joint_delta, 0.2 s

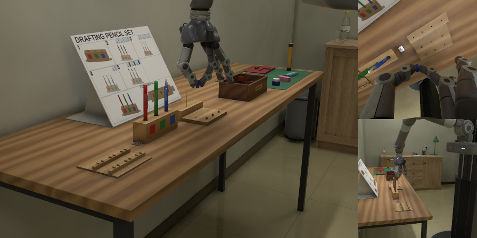R joints 17 70 -49 102 -91 -55 -122, 368 -438 143, 1 -1 -100, -86 -52 0, 5, tips 0 -16 175, 30 99 175, 0 13 178, -30 97 175. Torso joints 960. Base. Camera 361 893 417, 5 -96 -29, -100 -5 1

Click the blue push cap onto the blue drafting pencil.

R438462482509460478585495t500507498i500500500m500490496r500497502 B500500500
